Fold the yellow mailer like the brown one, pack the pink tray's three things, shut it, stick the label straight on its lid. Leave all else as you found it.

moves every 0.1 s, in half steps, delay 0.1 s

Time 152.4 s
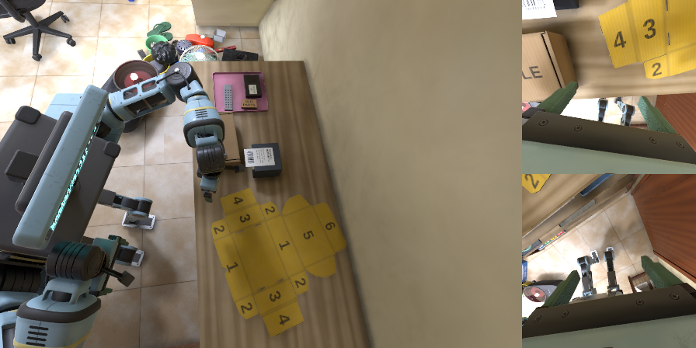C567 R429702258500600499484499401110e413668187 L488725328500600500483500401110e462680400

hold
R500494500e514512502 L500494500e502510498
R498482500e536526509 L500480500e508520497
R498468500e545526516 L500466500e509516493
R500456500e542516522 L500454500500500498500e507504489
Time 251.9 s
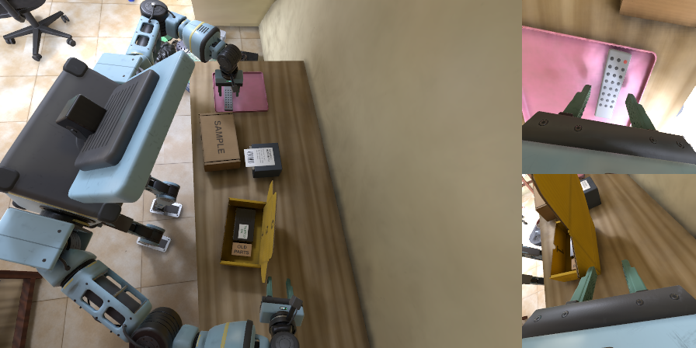C567 R543716251508568573600499490047e463691219 L496750443500600500400500494063e427687475

L500512500
L500504500
hold
L500496500
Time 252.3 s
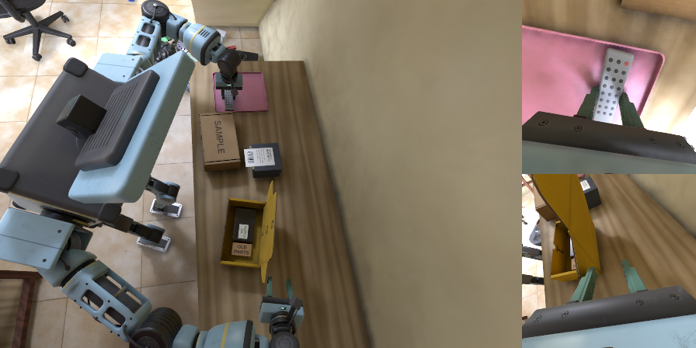C567 R543716251508568573600499490047e463691219 L496753443500600501400500493038e427687475

L500472500
L500440498500500498497
L500410498
L500398492e510502498
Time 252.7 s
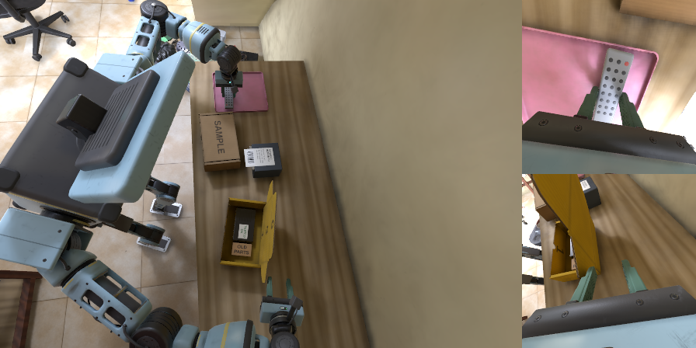C567 R543716251508568573600499490047e463691219 L496744443501600500400501493037e426687475

L505412458e538496498
L511436418500502502500e565480498
L515468388500504502500e588472491
L518490375500504500500
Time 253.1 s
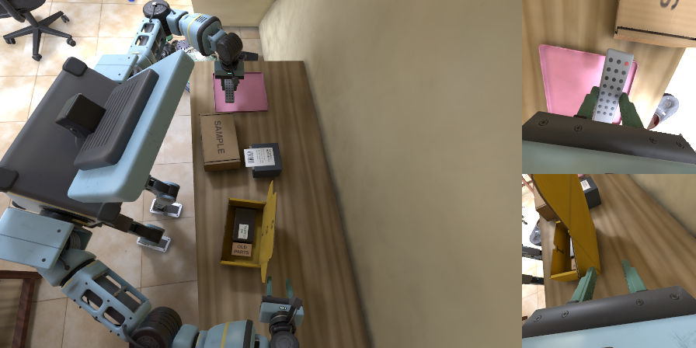C567 R543716251508568573600499490047e463691219 L498727431501600501400501494037e438684474

L519504369500504500500
L518506367498504500500
L518504367498504500500e619460444
L518504367498504500500e620458431
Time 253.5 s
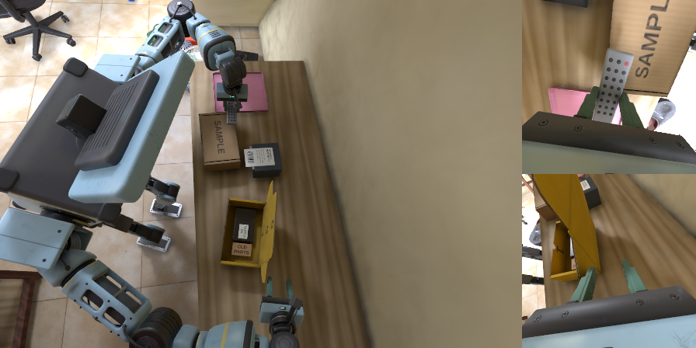C567 R543716251508568573600499490047e463691219 L502727402500600501400500497037e464676465

L519502369500504500500e617464417
L519504369500504500500e609468407
L519504369498504498500
L519502369498504498500
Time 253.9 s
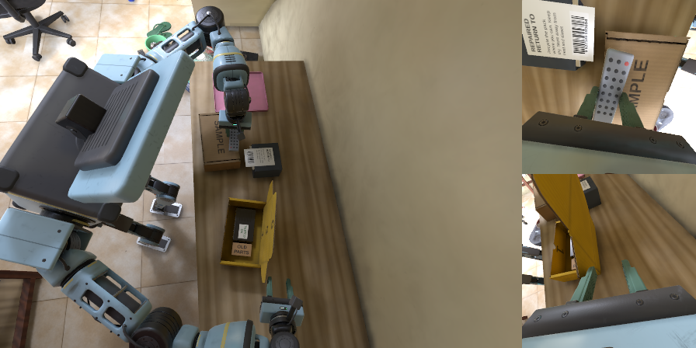C567 R543716251508568573600499490047e463691219 L505728374500600501400500501037e488668445

L519502369498504500500
L520504367498504500500e565490375
L521502369500504500500e551488376
L519502369500504498500e539492371
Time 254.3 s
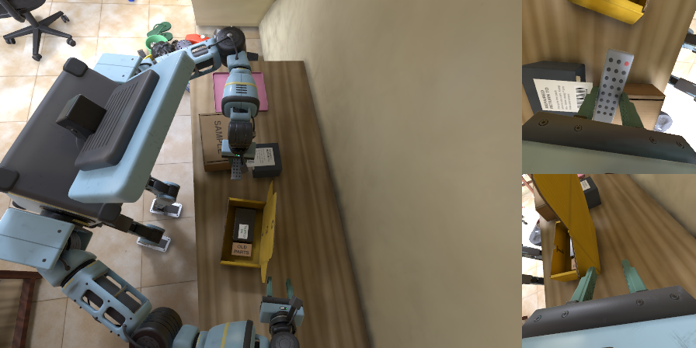C567 R543716251508568573600499490047e463691219 L509729345500600501400500504037e503666417

L519502369498504498500e528502375
L520500367498504498500e517502371
L521502369500504500500e507506370
L520500373500504498500e496506376
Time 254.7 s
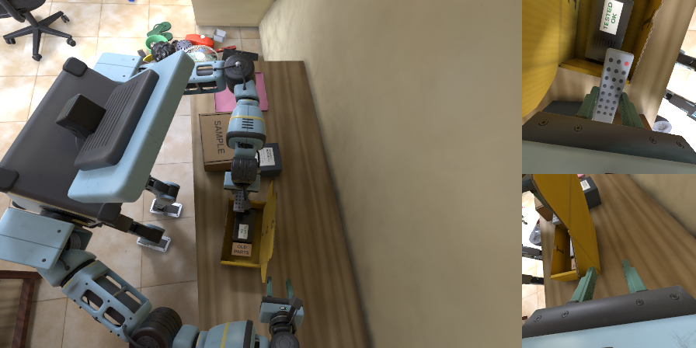C567 R543716251508568573600499490047e463691219 L513729316500600501400500507037e507667389

L516500394498504498500e489510394
L514500421e487508423
L510500459
hold
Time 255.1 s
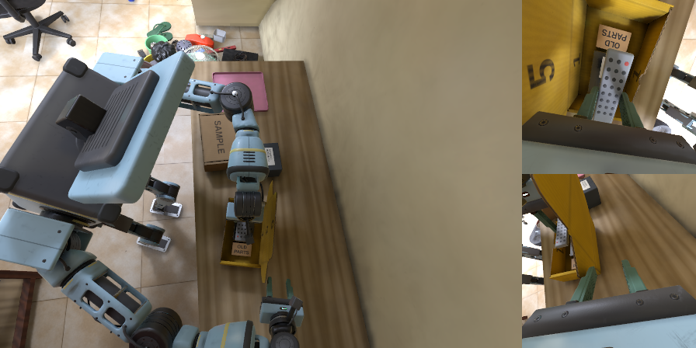C567 R543715251508568573600499490047e463691219 L515729295500600500400500509037e505668371

hold
hold
hold
hold
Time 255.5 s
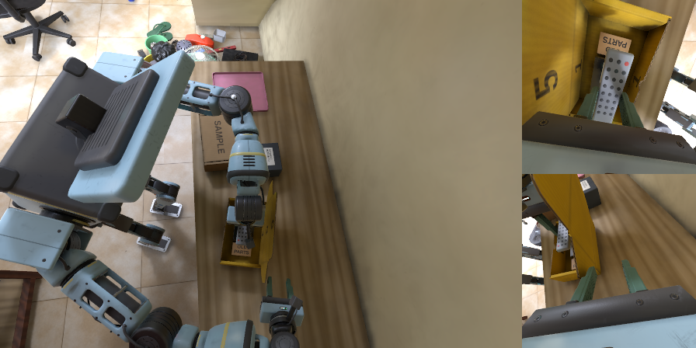C567 R543716251508568573600499490047e463691219 L516729295500600500400500509037e505668372

L508534498
L512568497
L508580498
L504572501
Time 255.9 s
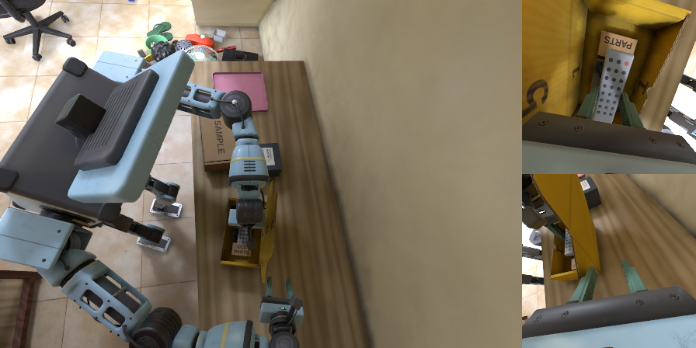C567 R543716251508568573600499490047e463691219 L517741295500600500400500508037e505675370

L500552502e501522494
L500528500500500500512
L500510500
hold
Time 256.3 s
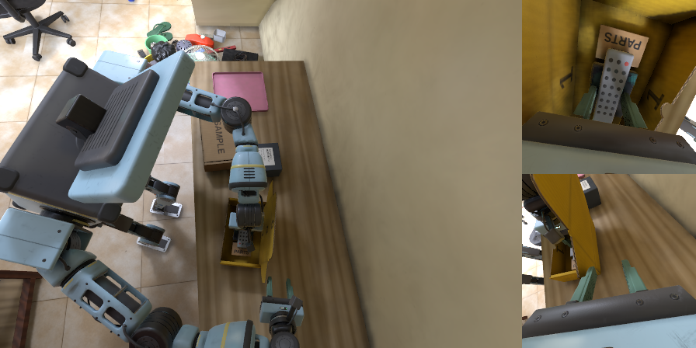C567 R543716251508568573600499490047e463691219 L517748295500600500400500509049e505678370

hold
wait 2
L496470501
L495434503
L499402515494500499500
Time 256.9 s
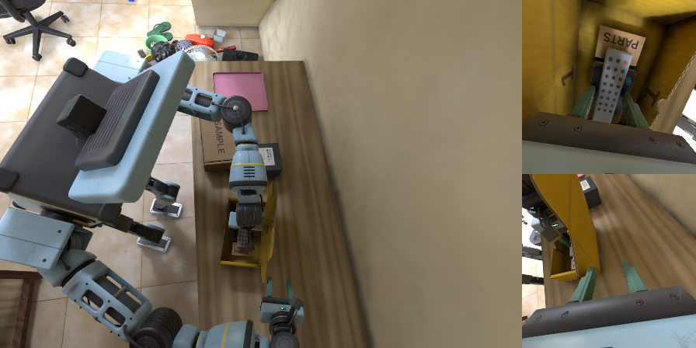C567 R543716251508568573600499490047e463691219 L517741295500600500400500509049e505675371

L503394532488500501500e507444560
L514406563476500503500e511458608
L524430591466500503500e508488652
L532448608460500505500e496510671
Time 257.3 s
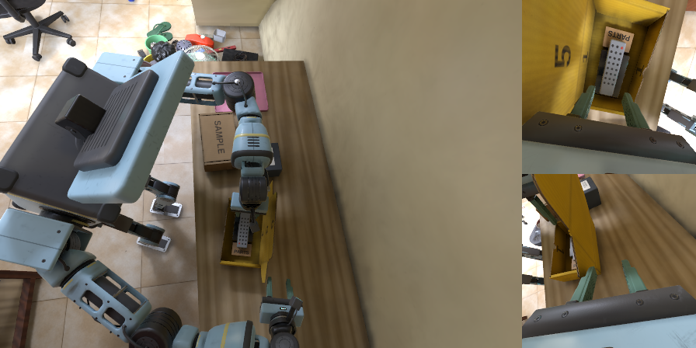C567 R543716251508568573600499490047e463691219 L520722308499599483400501508049e507667393

L532452608460500505497e479520666
L531452606458500505500e464532655
L533452597458502503500e454534637
L546446551452502504500e464532588
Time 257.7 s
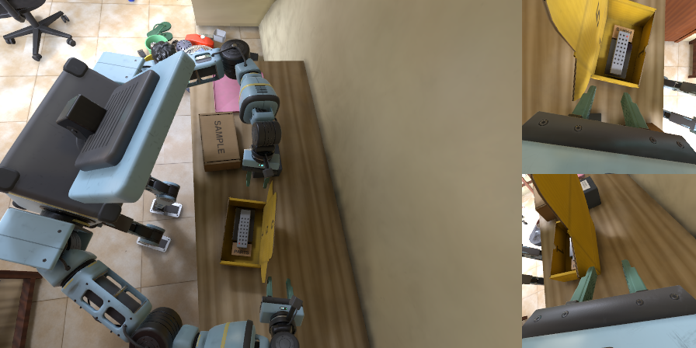C567 R543716251508568573600499490047e463691219 L527711330497588453400501509046e500673427

L557442500446500506500
L553456462456500505500
L538472449470500502500
L519484463484500501500
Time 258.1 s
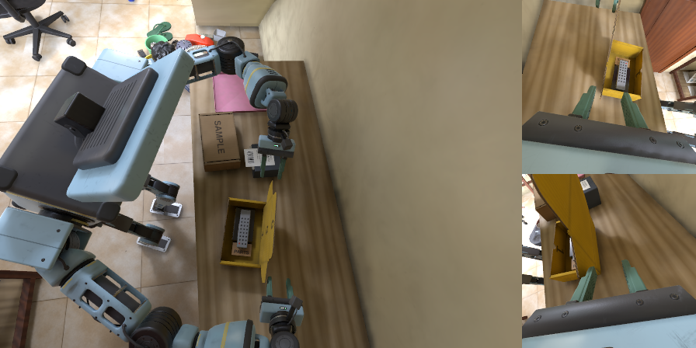C567 R543716251508568573600499490047e463690220 L537701326494569428400500509046e500679429

hold
L500498500
L500500500
L499504496
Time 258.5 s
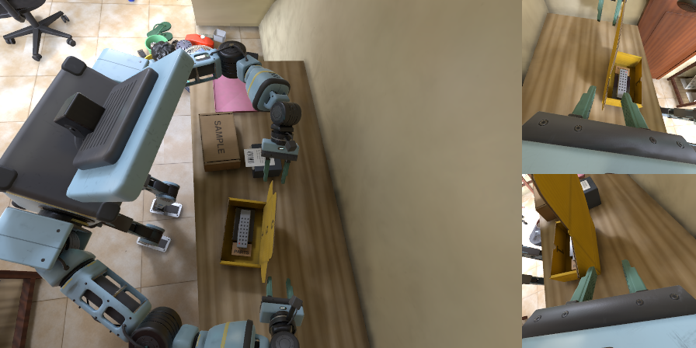C567 R543716251508568573600499490047e463690220 L538700324494567426400500509046e500680428

R498502500 L499516478
R497506505 L497532458
R497510505 L495548438e518514459
R495512507 L495558429500500500472e520518451
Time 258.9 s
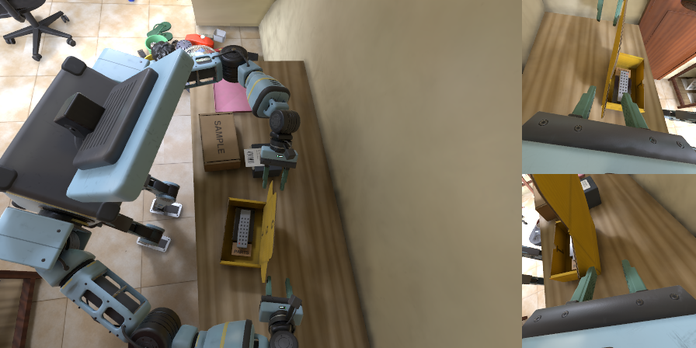C567 R542717252508568573600499491047e463692219 L537707316493567426400500509046e502682422

R495510505 L495552438e515520456
R497504505 L496540454e511516465
R498502502 L499522476
hold
